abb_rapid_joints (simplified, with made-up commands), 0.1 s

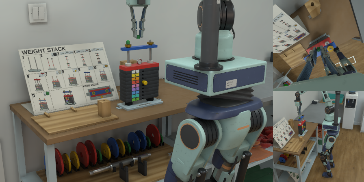R joints 30 20 37 104 -14 60 29, 486 7 317, 1 1 -100, -28 -96 -1, 15. Torso joints 430. Base. Camera -844 932 502, 79 -55 -27, -57 -82 0
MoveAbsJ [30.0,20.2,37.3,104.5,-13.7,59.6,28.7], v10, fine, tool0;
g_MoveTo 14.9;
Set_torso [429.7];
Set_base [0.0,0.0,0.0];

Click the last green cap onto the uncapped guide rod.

MoveAbsJ [34.5,17.2,36.7,106.1,-11.6,60.5,22.8], v300, fine, tool0;
g_MoveTo 0.1;
Set_base [0.0,-0.1,0.0];
